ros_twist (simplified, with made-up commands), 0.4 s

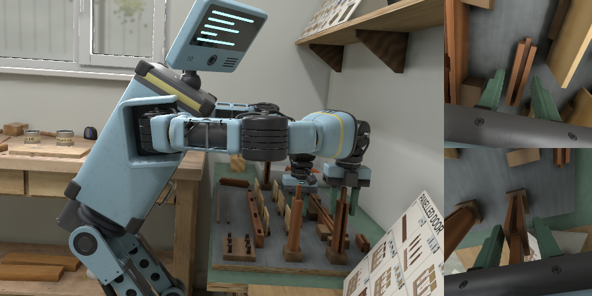R 562 -278 161, 0 0 -100, 100 1 0, 41. L 500 -10 58, 1 0 -100, -100 -1 -1, 37. Base. Camera 226 -1318 504, 1 98 -18, 100 0 6

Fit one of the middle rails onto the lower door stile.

right_twist: {linear: {x: 0.000, y: 0.000, z: 0.000}, angular: {x: 0.00, y: 0.00, z: 0.00}}
right_gripper: {position: 0.001}
left_twist: {linear: {x: 0.017, y: 0.119, z: 0.115}, angular: {x: 0.00, y: 0.00, z: 0.00}}
left_gripper: {position: 0.041}
cmd_vel: {linear: {x: 0.000, y: 0.000}, angular: {z: 0.000}}
